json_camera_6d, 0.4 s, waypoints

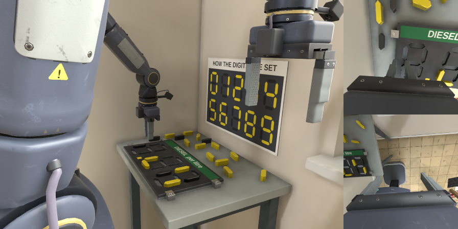R 170 -15 391, -1 97 25, 44 23 -87, 110. L -87 78 948, -1 95 32, 43 29 -85, 22. Base. Camera 360, 0 -97 -25
{"right": {"position": [0.170, -0.015, 0.391], "rotation": [0.899, -0.103, 0.425, 0.437, 0.225, -0.871], "gripper": 0.110}, "left": {"position": [-0.087, 0.078, 0.948], "rotation": [0.903, -0.125, 0.411, 0.429, 0.293, -0.854], "gripper": 0.022}, "base": [0.000, 0.000, 0.000]}

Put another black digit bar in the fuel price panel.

{"right": {"position": [0.170, -0.015, 0.391], "rotation": [0.899, -0.104, 0.425, 0.437, 0.226, -0.871], "gripper": 0.110}, "left": {"position": [0.012, 0.061, 1.025], "rotation": [0.886, -0.114, 0.450, 0.465, 0.236, -0.853], "gripper": 0.022}, "base": [0.000, 0.000, 0.000]}
